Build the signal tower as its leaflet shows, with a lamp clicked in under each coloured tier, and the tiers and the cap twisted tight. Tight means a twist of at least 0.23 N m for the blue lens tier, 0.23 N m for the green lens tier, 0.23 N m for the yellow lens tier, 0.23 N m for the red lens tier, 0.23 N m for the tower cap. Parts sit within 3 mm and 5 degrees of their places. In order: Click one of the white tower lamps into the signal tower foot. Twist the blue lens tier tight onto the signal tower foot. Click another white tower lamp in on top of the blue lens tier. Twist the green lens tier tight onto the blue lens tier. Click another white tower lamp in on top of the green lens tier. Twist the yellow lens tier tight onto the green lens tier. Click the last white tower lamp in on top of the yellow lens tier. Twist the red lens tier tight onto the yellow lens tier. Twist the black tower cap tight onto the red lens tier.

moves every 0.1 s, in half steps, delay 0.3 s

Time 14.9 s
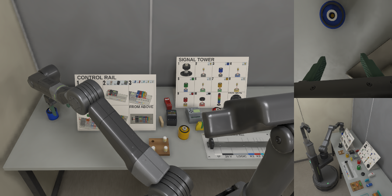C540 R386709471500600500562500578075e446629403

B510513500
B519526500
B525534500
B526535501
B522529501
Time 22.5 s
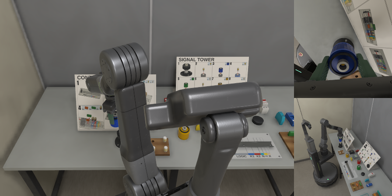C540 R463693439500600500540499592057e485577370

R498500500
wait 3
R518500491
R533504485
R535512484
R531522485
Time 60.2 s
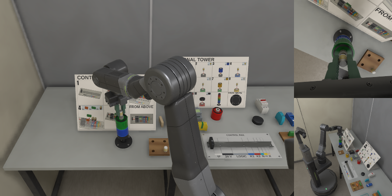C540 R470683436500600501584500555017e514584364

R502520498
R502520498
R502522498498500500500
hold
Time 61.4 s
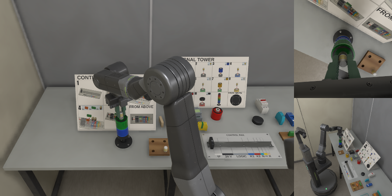C540 R470684436500600501584500555017e514584365

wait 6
R502498498500500500511
hold
hold
hold
hold
hold
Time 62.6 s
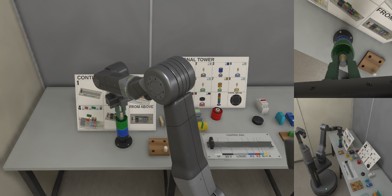C540 R470684436499600501584500555019e514584365

R500494498500500500540
R502476498500498500540
R507460497500494500525
R524462492500492500500
R542476489500492500500
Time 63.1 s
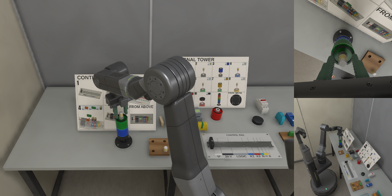C540 R470684436500600501584500555049e514584365

R566496485498490500500
R584512482500488500500
R593524479500488500500
R595528480500488500500
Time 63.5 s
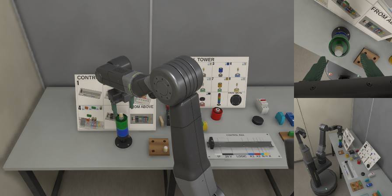C540 R475677435500600501581500559074e518582361

R596530484500488498500
R597530490500488498500
R597532501500488500500
R596532508500488500500
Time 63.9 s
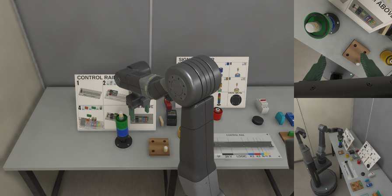C540 R495682431499600500575501566074e527579356

R594532518500488498500
R591534526500488498500
R587534535500488498500
R584534543500490498500
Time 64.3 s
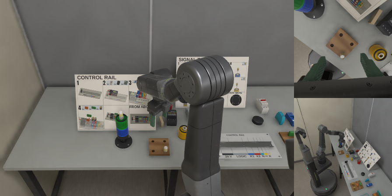C540 R516689431499600500568501573074e533578357

R578534544500490498500
R569538538500488498500
R552540529502490498500
R535540518502494500500
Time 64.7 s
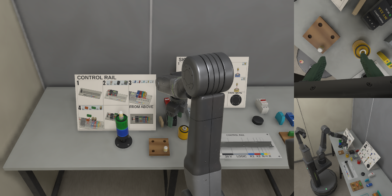C540 R536697439499600500561501579074e536580366

R517534509502494500500
R506526503
R500512500
R500502498
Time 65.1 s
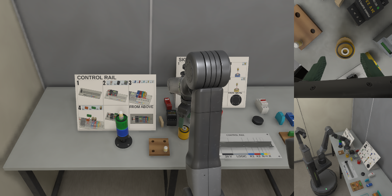C540 R548706445499600500556501583074e539585377

hold
hold
hold
hold
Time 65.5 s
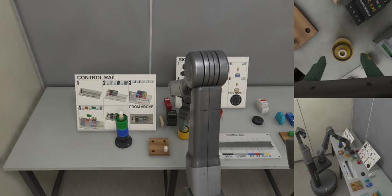C540 R549709446500600500554500584074e539586380

R498500498
R496500497
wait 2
R500500498
R500518498
R500538498
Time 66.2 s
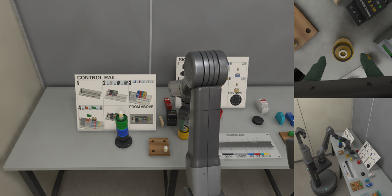C540 R548709446500600500554500584074e539586380

R500550498
R502554498
R502544498
R501528496
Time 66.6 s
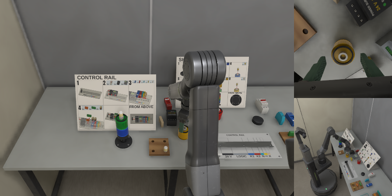C540 R548715446500600500554500584074e539587383

R499514496500500498500
hold
R500498500500500500500
R500496498500500500478
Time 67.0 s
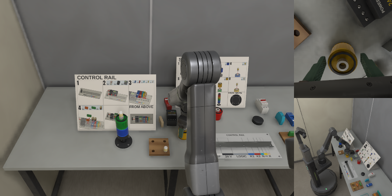C540 R549724445500600500554500584074e538592390

R500498498
hold
hold
hold
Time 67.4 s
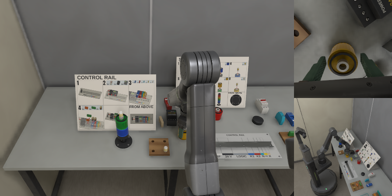C540 R549724445500600500554500584074e538592390

hold
hold
R498498498500500500494
hold
R500498498
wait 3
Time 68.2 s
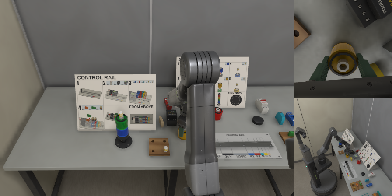C540 R549724446500600500554500584057e538592390

R500476498
R498452498
R494428497
R486416498
R465414494500496500500
R439418489500490500500
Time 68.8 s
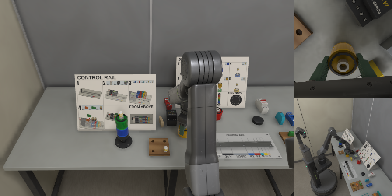C540 R549719446500600500554500584057e538590387

R419430488500488500500
R411440489500488502500
R407446488500488502500
R405446486500488502500
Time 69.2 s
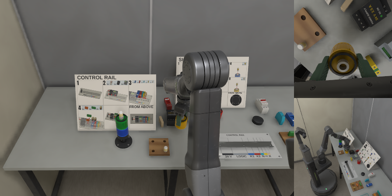C540 R541701444501600500551500586057e537583373

R405446486500488500500
R405446488500488500500
R405448488498488502500
R407448488498488502500
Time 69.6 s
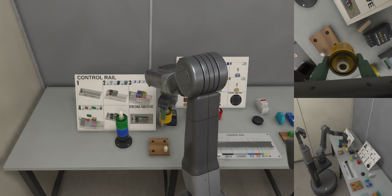C540 R520688442500600500543500590057e532580364

R407448488500488502500
R405448488500486502500
R407454486500486500500
R413464487500486500500
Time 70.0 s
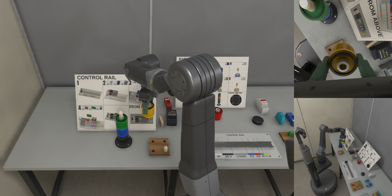C540 R499677440501600500534500594057e527580360

R427486489500488502500
R446510493500490502500
R470534495500490502500
R488550498500492500500
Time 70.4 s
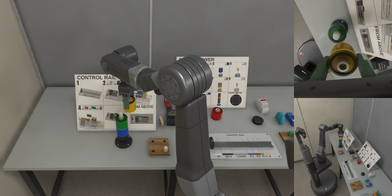C540 R478667437501600500524500597057e521581360

R498546500500494500500
R502534498
R502516498502498500500
hold
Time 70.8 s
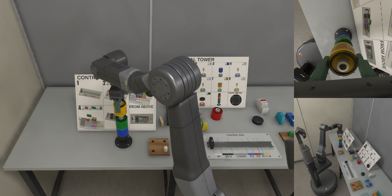C540 R470673436501600500517500599057e516583362

hold
R502498498
R502500498
R504506499
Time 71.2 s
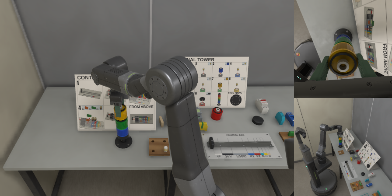C540 R470678436501600500515500599057e515583363

R504514499
R502516500
R502512498500504502500
R502506498500528502500
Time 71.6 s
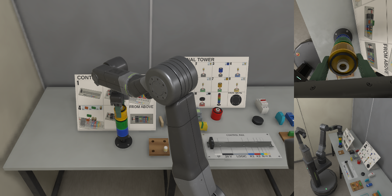C540 R470679436501600500515500599057e515584364

R502506498500558500500
R502504498500584500500
R502504498500602500500
R502504498498610500500
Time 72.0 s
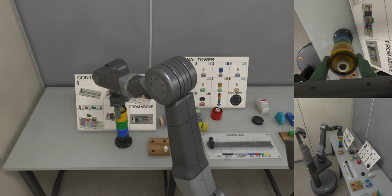C540 R470681436500600500530500595057e514584364

R502504498498608500500
R502504498500602500500
R502502498500592500500
R502502498498574500500
